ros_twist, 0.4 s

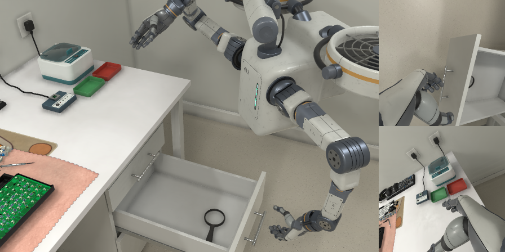R 406 -251 649, 67 55 -50, 37 -83 -42, 96, tips 15 -12 123, 21 106 124, 4 106 125, -13 107 122, -28 104 102. L 135 298 180, 17 -95 -27, -24 -31 92, 61, tips 15 -9 125, 21 -85 125, 4 -85 125, -12 -85 121, -27 -88 109. Camera 694 990 1253, -27 -74 -62, -93 36 -2

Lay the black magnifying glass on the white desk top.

right_twist: {linear: {x: 0.000, y: 0.000, z: 0.000}, angular: {x: 0.00, y: 0.00, z: 0.00}}
right_gripper: {position: 0.096}
right_thumb: {thumb_x: 0.000, thumb_y: 0.000, thumb_z: 0.000}
right_index: {index_x: 0.000, index_y: 0.000, index_z: 0.000}
right_middle: {middle_x: 0.000, middle_y: 0.000, middle_z: 0.000}
right_ring: {ring_x: 0.000, ring_y: 0.000, ring_z: 0.000}
right_little: {little_x: 0.000, little_y: 0.000, little_z: 0.000}
left_twist: {linear: {x: 0.030, y: -0.015, z: 0.042}, angular: {x: 0.11, y: -0.13, z: -0.23}}
left_gripper: {position: 0.064}
left_thumb: {thumb_x: 0.000, thumb_y: 0.000, thumb_z: 0.000}
left_index: {index_x: 0.000, index_y: 0.000, index_z: 0.000}
left_middle: {middle_x: 0.000, middle_y: 0.000, middle_z: 0.000}
left_ring: {ring_x: 0.000, ring_y: 0.000, ring_z: 0.000}
left_little: {little_x: 0.000, little_y: 0.000, little_z: 0.000}
